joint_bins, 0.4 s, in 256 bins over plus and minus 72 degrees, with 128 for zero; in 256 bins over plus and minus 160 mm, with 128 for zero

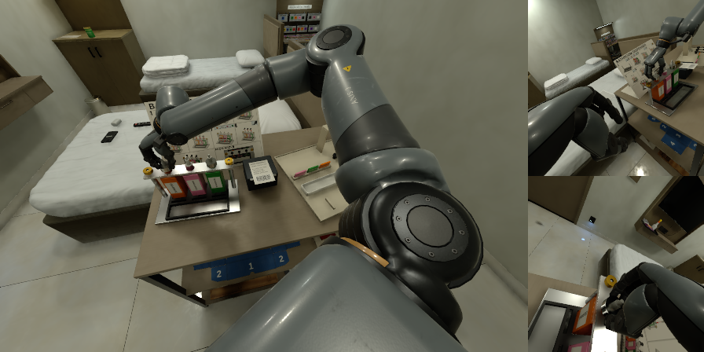R joints 101 59 -102 105 85 -35 33, 627 -48 170, -1 0 -100, 76 65 -1, 26, tips 16 25 123, 26 69 125, 6 67 124, -13 40 60. L joints 62 74 -33 69 121 -86 -28, 617 355 304, -16 -30 -94, -68 72 -12, 12, tips 17 -26 124, 25 -67 125, 6 -44 75, -13 -40 66. Torso joints 611. Base. Head -38 48. Camera 112 -49 564, 53 -41 -74, -62 -79 0

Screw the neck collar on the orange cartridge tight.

132 118 124 133 93 90 221 31 128 128 128 128 128 128 128 128 128 128 129 126 127 128 128 128 128 128 128 33 128 128 128 128 128 128 128 128 128 128 128 128 130 128 128 128 128 128
